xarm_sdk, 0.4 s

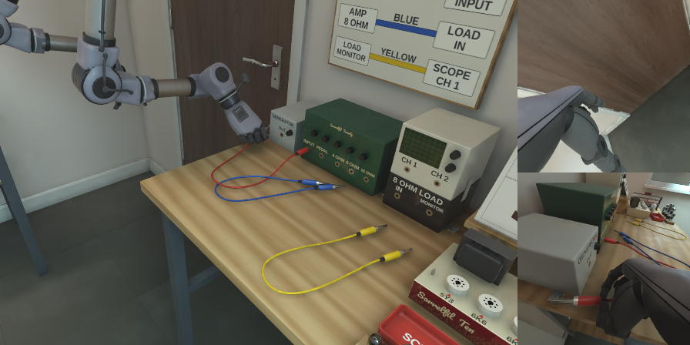R 348 -333 15, 43 9 -90, -8 -99 -14, 0, tips 15 36 108, 21 53 109, 5 44 68, -11 40 60, -27 38 55. L 195 245 -25, -12 32 -94, -99 -11 9, 96, tips 15 12 123, 26 -105 124, 5 -106 125, -16 -106 122, -40 -102 103. Base. Camera -325 -1095 542, 56 63 -54, 76 -65 3
right.set_servo_cartesian([348.3, -333.0, 15.0, -171.1, -24.6, -8.6])
right.set_gripper_position(0)
right.move_thumb(14.7, 36.2, 107.7)
right.move_index(21.4, 52.7, 108.9)
right.move_middle(5.0, 43.8, 67.9)
right.move_ring(-11.4, 40.1, 60.2)
right.move_little(-27.2, 37.7, 54.9)
left.set_servo_cartesian([195.3, 244.7, -25.0, 174.6, 19.1, -85.6])
left.set_gripper_position(850)
left.move_thumb(15.0, 12.0, 123.1)
left.move_index(25.9, -105.4, 124.4)
left.move_middle(5.0, -106.2, 125.3)
left.move_ring(-16.1, -106.3, 121.7)
left.move_little(-39.7, -102.0, 103.2)
base.move(0.0, 0.0, 0.0)

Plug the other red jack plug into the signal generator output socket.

right.set_servo_cartesian([297.0, -363.6, 30.6, -171.0, -24.5, -19.7])
right.set_gripper_position(2)
right.move_thumb(16.7, 42.2, 105.7)
right.move_index(21.4, 46.7, 105.9)
right.move_middle(5.0, 43.8, 64.0)
right.move_ring(-11.5, 41.5, 56.2)
right.move_little(-27.2, 38.9, 52.3)
left.set_servo_cartesian([194.5, 244.7, -25.1, 174.6, 19.1, -85.6])
base.move(0.1, 0.0, 0.0)
